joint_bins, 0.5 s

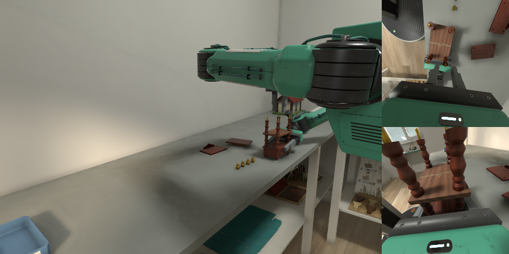R joints 73 51 -107 106 -13 38 -112, 467 -73 44, -17 95 -26, 98 18 0, 72. L joints 94 4 -87 92 94 -93 9, 500 -114 194, 0 1 -100, 99 17 0, 32. Torso joints 553. Base. Camera -189 743 371, 83 -50 -23, -52 -85 -3

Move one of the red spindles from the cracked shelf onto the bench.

128 128 128 128 128 128 128 143 120 128 123 130 120 134 129 60 128 128 128 128
